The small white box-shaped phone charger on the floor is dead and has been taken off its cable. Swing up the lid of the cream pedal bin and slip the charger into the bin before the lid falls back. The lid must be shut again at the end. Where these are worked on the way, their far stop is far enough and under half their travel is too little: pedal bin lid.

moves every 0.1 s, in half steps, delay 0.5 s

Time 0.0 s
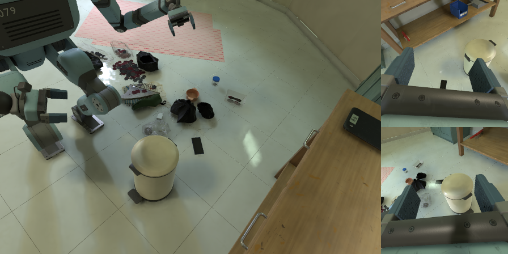C551 R410655382593523529529506404094e285697388 L508639508536529411409534475094e415681581

hold
R500506500 L500506500
R500518500e500518500 L500518500e500518500
R500534500e500536500 L500534500e500536500
R500546500e498542500 L500546500e498544498
R500548500e494540503 L500548500e496542499
R500544500e498540500 L500544500e498540500
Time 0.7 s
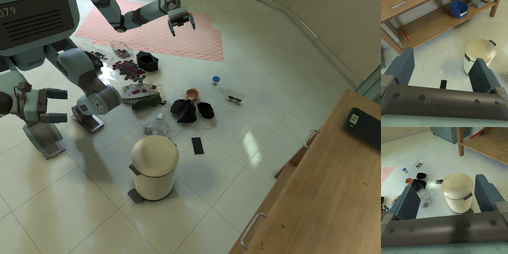C551 R410655382593523529529506404094e284697388 L508640508535529411409534475094e415681581

R500542500e500540500 L500542500e500540500
R500536500e504540497 L500536500e504540501
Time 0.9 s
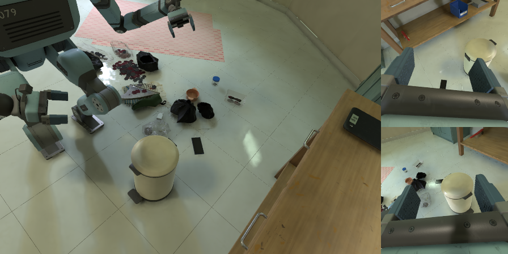C551 R410659382593523529529506404094e284701388 L508644508535529411409534475094e415685581

R500522500e509536496 L500522500e509532502
hold
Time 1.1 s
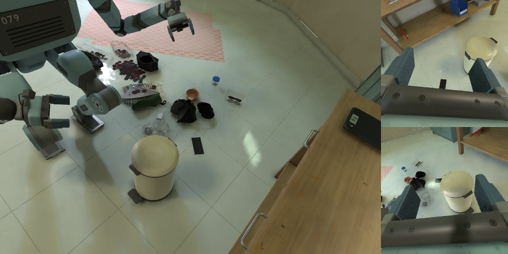C551 R410665382593523529529505404094e284705389 L508649508536529411409534475094e414690581

hold
R500500500
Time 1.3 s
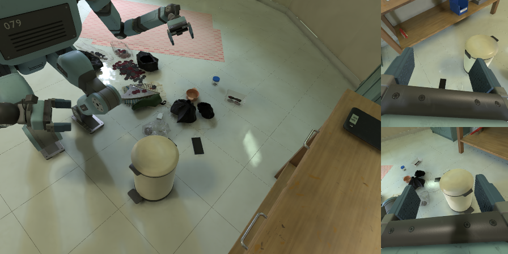C551 R410670382593523529529506404094e284710389 L508654508536529411409534475094e414695581

hold
hold
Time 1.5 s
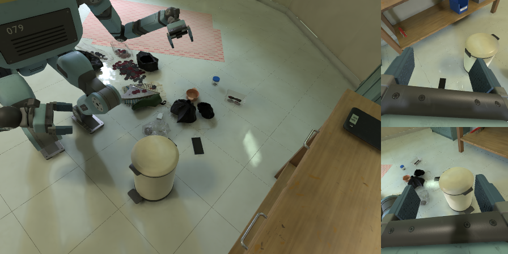C551 R410672382593523529529506404094e284714388 L508657508535529411409534475094e415698581

R500504498498500498465 L498512500502502502477
R499510496493500497500 L496526501507504503500
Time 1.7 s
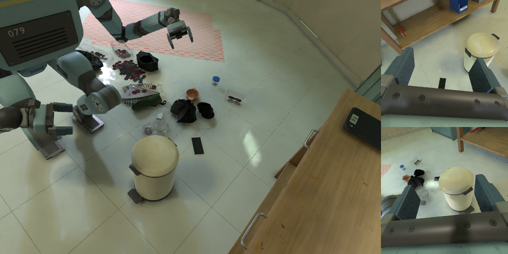C551 R410672382593523529529505404094e285715388 L508657508535529411409534475094e415699581

R498520492487502496500 L493548503511508506500
R498528490480504494500 L491570504516512507500
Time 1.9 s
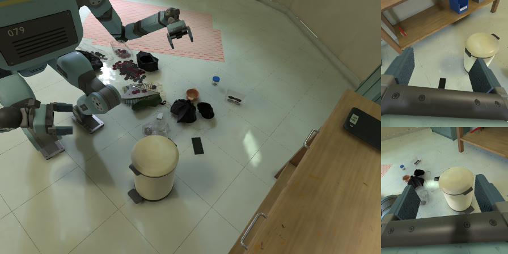C551 R410672382593523529529506404094e285715388 L508657508535529411409534475094e415699581

R498536488476504492500 L487588505520514508500
R499542486472504491500 L485600507524514510500
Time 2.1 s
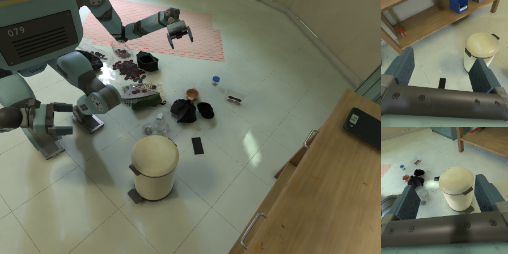C551 R410673382593522529529505404094e284715388 L508658508535530411409534476094e415699581

R499544484469504490500 L483604509526514507500
R499546484469504490500 L483606509526514507500
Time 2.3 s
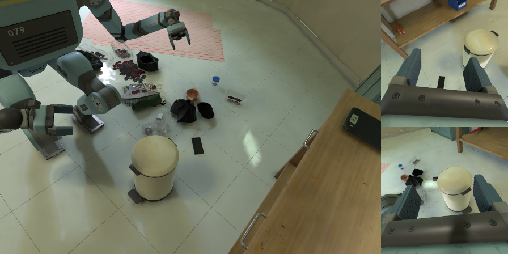C551 R410675381594522527528500404069e282714388 L507663508532535412408533480071e413698583

R501544485469504490500 L482606510527514505500
R503546485470502492500 L482606510527512503500
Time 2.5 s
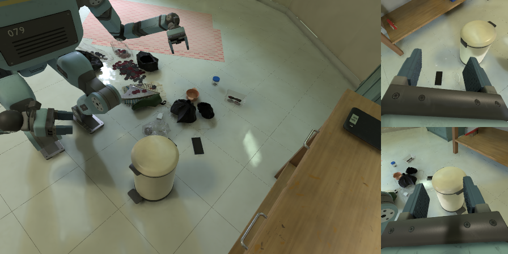C551 R410679380595522524526490404059e279713389 L506672508526542413406531487071e411697585

R503548485470502492500 L483604509527510503500
R504548487468502492500 L484604511527510503500
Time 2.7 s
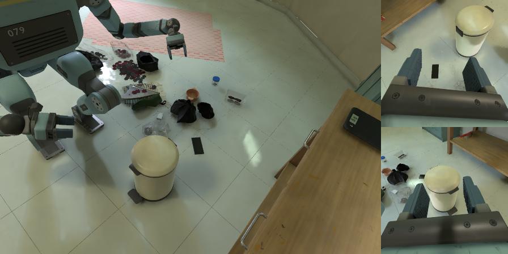C551 R410683378596521520524478406059e275712388 L504684509520551416405530495071e409695587

R506548489468502492500 L482602512527508501500
R508548486470502492500 L482602512527506501500
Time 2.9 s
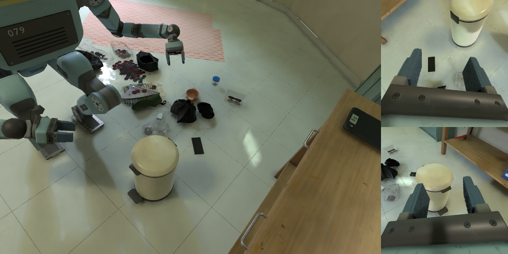C551 R410688376597519516522466409059e272711388 L502696510514560421404528504071e408693589

R508548488470502492500 L482604514529506501500
R510548488468502492500 L482604514528506499500
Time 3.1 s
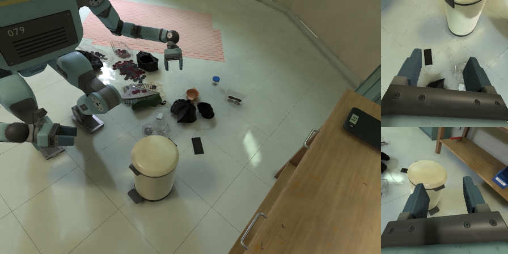C551 R411694375598518513520454413059e270710385 L500708511510568427404526510071e408692590

R512550489468500492500 L482602514528504497500
R515552491468500494500 L482600514528502497500
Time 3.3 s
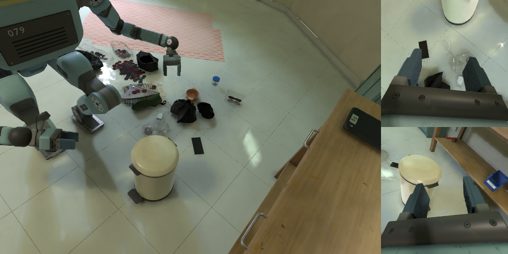C551 R411699373598516510518443420059e268708383 L498719513508575434404524516071e407692591

R517552491468500494500 L480600514528502497500
R518552490468498494500 L480600514528500497500
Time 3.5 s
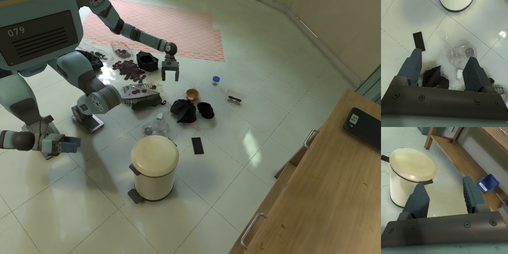C551 R412704372599514508515434427059e267707379 L496731514506581442405522521071e407691591

R521556492468496494500 L480600514529498494500
R526558495469496496500 L481600516529498494500
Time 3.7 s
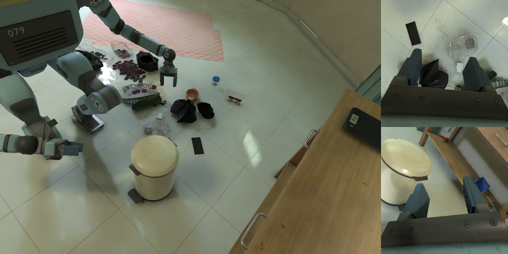C551 R413708371599512506513427433059e267706377 L495740515506586449405521524071e407692591

R532558496469494496500 L479600516529496494500
R536560499471494496500 L481598516529494494500
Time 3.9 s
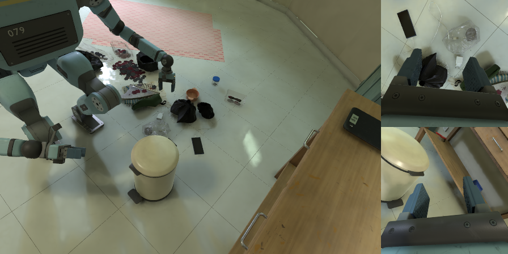C551 R415716370599510505510417446059e270703369 L492754517507592460406519528071e407693589

R541562500471492496500 L479598516529492494500e492530457
R548564505471488496500 L479598516529490494500e493532453
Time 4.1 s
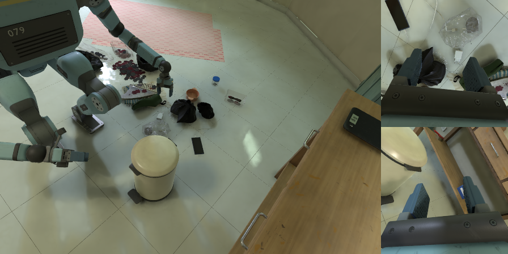C551 R418722369600508505509410456059e273701362 L490765519509595471406518529071e406696586

R556564505471486496500 L477598519531490494500e491534445
R559562511475486495500 L477594517529490494500e492534438
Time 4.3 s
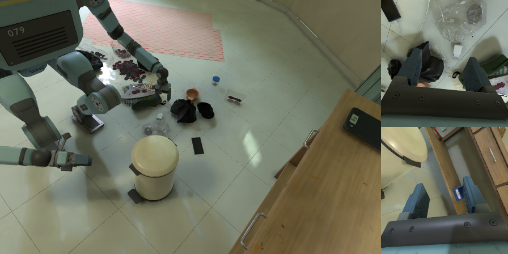C551 R421728369600506506508406468059e279700357 L488776521511598482406516530071e405699583

R555554512479486496500e594488482 L480584514526488495500e496530440
R549544509485488499500 L484570513524488495500e500526447
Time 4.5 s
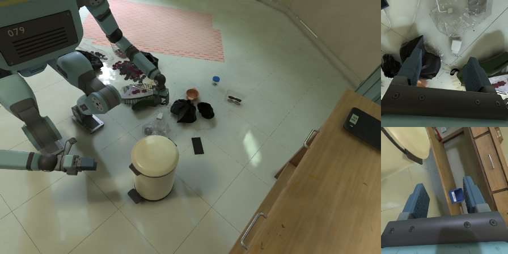C551 R426735369600505508507402479059e286700354 L486787522514599493405515529071e404702578

R534528506492492500500 L487548509518492497500e503516463
R520516506496494499500 L491528506510496498500
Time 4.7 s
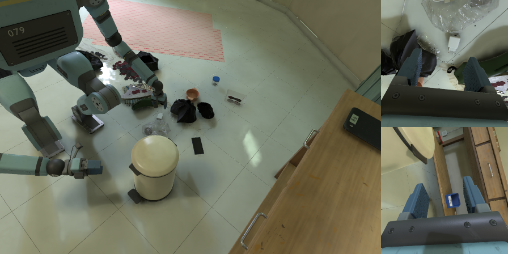C551 R432743369599504513505401491059e296699351 L483799525516599506405514527071e403706572

R509506502 L496512503
L498504500
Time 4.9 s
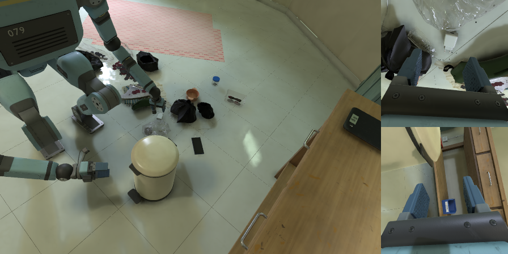C551 R438749371598503518503400499059e306698350 L481808526517597516404513524071e402710565

hold
hold
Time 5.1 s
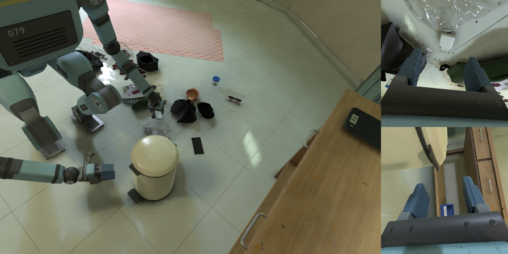C551 R442752371598503521503400503059e313698349 L479814527518595524403512522071e403712560

R507502503500498502500 L503510506500500500490
R515504503500496502500e527488491 L505524513
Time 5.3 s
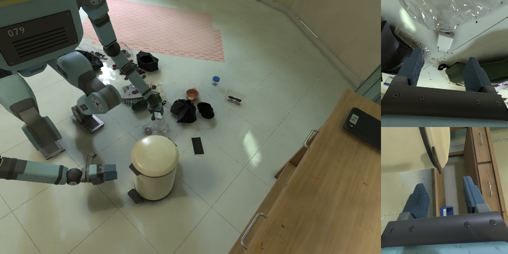C551 R444753372597503522502400504059e315697349 L479816528518595526403512521071e403712559

R530504506500494500500e547482489 L507544525498502500500
R540504506500492500500 L512558532496504501500
R540506508500494500500 L511564535496502501500
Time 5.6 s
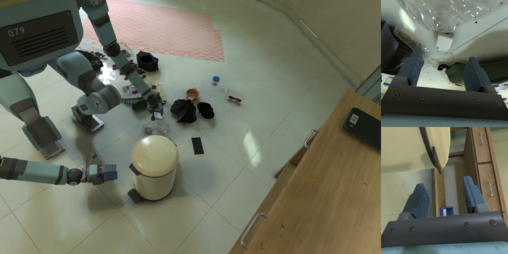C551 R443753372597503522502400504059e315697349 L479816528518595525403513521071e403712559

R539504511 L512562532496502501500
R537502511500498500500 L511556524
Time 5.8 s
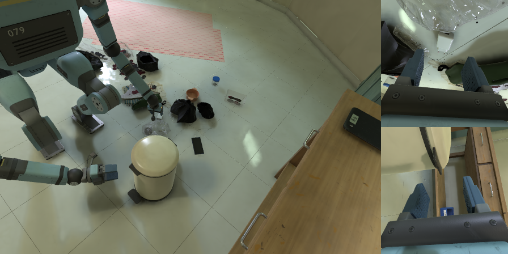C551 R445754372597504524503400504059e318696349 L480819529518595526403512521061e404712558

R533500510 L509546517
R528500509 L506536511
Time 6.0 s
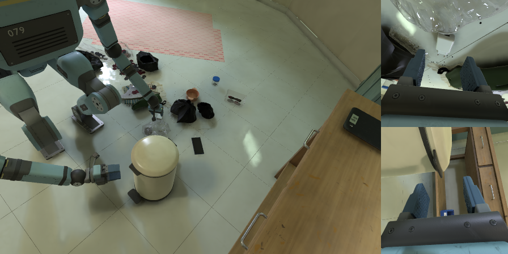C551 R449754373596504527503400504059e324694348 L481825533518595524403512523061e408713556

R522502508 L506528509
R515500505 L503520506
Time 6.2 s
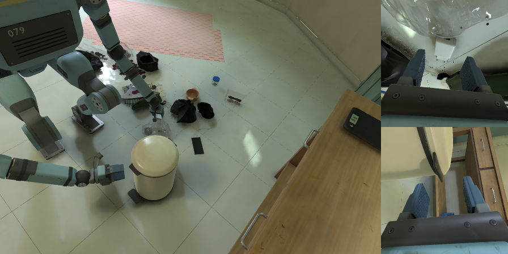C551 R454755374596503528502400504059e329694350 L482832536518596522403512523061e412714552

R508500500 L502512502
R504500501 L500506500500502500500
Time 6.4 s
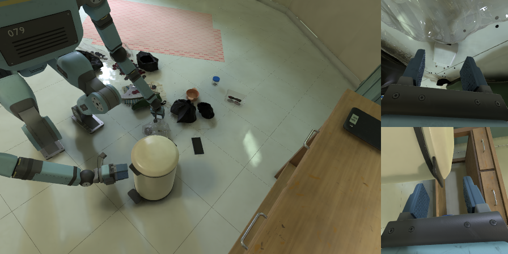C551 R457755375596503529502400504059e333694351 L483838538518596522404512523061e417714548

R502500502
hold
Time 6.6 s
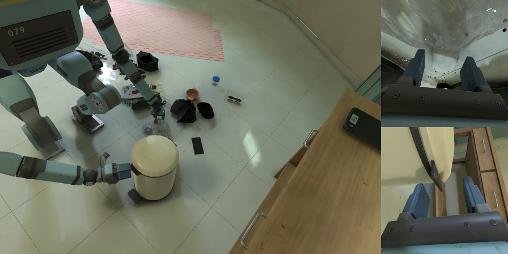C551 R460755376596503529502400504059e336694352 L484841539518596522404512523061e420714544

hold
L500500500500500500460
